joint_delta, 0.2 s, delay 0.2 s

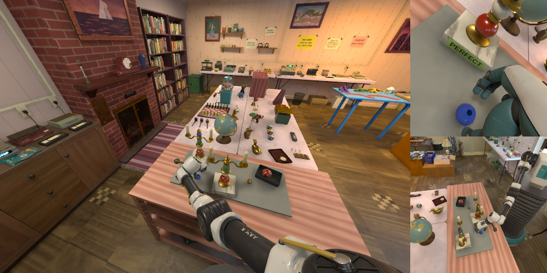R joints 41 -7 36 -39 -55 62, 636 -215 838, 0 0 -100, 75 -66 0, 53, tips 15 13 124, 24 81 125, 6 81 126, -10 40 66, -22 39 59. Torso joints 436. Base. Camera 75 -36 1556, 75 -31 -58, -38 -93 0

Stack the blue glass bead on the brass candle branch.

R523505404471557557462t500512500i500482500m500482500r500500499l500500499 B500500500
